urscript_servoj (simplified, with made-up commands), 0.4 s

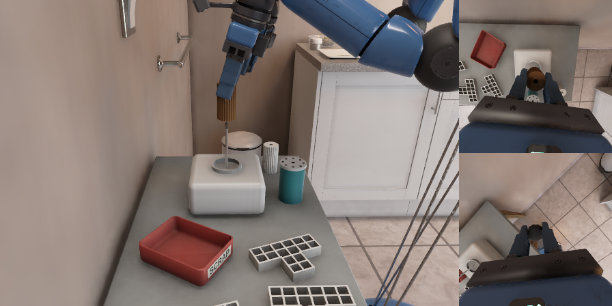R joints -5 13 100 -7 -94 -160, 581 -198 215, 34 -10 -93, -28 -96 0, 28. L joints -14 12 108 -6 -104 -162, 542 127 242, 29 3 -96, 11 -99 0, 35. Torso joints 831. Base. Camera 353 809 428, 23 -88 -41, -97 -26 1
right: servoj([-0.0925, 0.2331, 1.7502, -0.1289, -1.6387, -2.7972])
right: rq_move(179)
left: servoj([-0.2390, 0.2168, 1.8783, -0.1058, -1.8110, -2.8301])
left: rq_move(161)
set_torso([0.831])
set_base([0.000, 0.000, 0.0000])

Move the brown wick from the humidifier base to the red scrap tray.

right: rq_move(255)
left: servoj([-0.2226, 0.2173, 1.8851, -0.1038, -1.8192, -2.8378])
left: rq_move(166)
set_base([0.000, 0.000, 0.0001])
